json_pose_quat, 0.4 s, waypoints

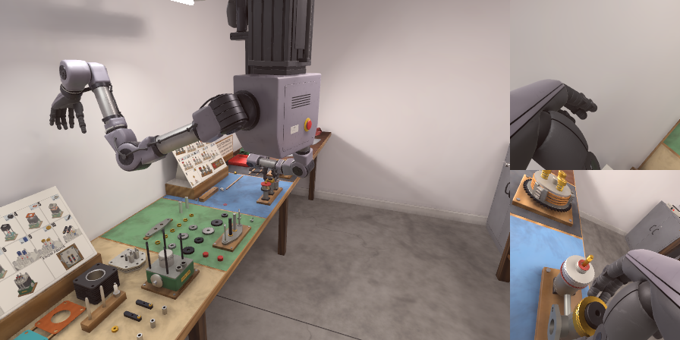R 366 -500 928, 0 0 -100, -27 -96 0, 48, tips 14 13 125, 23 76 126, 5 77 126, -12 43 56, -28 40 51. L 593 425 1370, 0 0 -100, -100 0 0, 96, tips 15 12 123, 26 -105 124, 5 -106 125, -16 -106 122, -40 -102 103. Base. Camera -589 918 1618, 56 -75 -35, -80 -60 0
{"right": {"position": [0.366, -0.500, 0.928], "rotation": [0.002, -0.991, 0.137, 0.000], "gripper": 0.048, "thumb": [0.014, 0.013, 0.125], "index": [0.023, 0.076, 0.126], "middle": [0.005, 0.077, 0.126], "ring": [-0.012, 0.043, 0.056], "little": [-0.028, 0.040, 0.051]}, "left": {"position": [0.593, 0.425, 1.370], "rotation": [0.000, 0.707, -0.707, 0.000], "gripper": 0.096, "thumb": [0.015, 0.012, 0.123], "index": [0.026, -0.105, 0.124], "middle": [0.005, -0.106, 0.125], "ring": [-0.016, -0.106, 0.122], "little": [-0.040, -0.102, 0.103]}, "base": [0.000, 0.000, 0.000]}

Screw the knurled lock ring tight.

{"right": {"position": [0.365, -0.499, 0.928], "rotation": [0.002, -0.963, -0.269, 0.000], "gripper": 0.046, "thumb": [0.015, 0.016, 0.125], "index": [0.023, 0.077, 0.126], "ring": [-0.012, 0.041, 0.063], "little": [-0.027, 0.038, 0.057]}, "left": {"position": [0.593, 0.424, 1.370]}}
